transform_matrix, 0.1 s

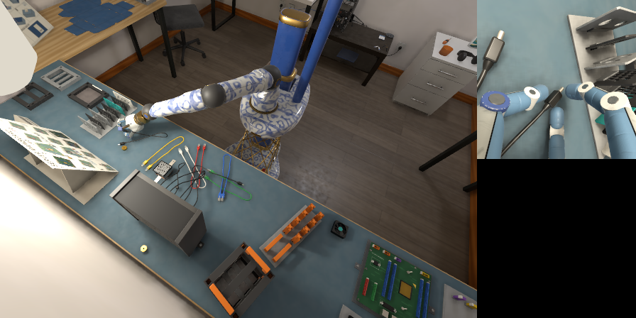R 521 -579 20, 22 -69 -68, -72 -59 36, 24, tips 0 -19 146, 18 10 147, -18 11 146. Base. Camera 937 221 953, -49 -18 -85, -45 89 7
matrix: 0.653 -0.724 0.223 0.521 -0.414 -0.588 -0.695 -0.579 0.634 0.361 -0.684 0.020; gripper: 0.024; thumb: 0.000 -0.019 0.146; index: 0.018 0.010 0.147; middle: -0.018 0.011 0.146
base: 0.000 0.000 0.000

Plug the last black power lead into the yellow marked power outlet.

matrix: 0.656 -0.722 0.220 0.520 -0.414 -0.588 -0.694 -0.580 0.631 0.364 -0.685 0.017; gripper: 0.017; thumb: 0.000 -0.016 0.147; index: 0.013 0.007 0.147; middle: -0.015 0.008 0.146
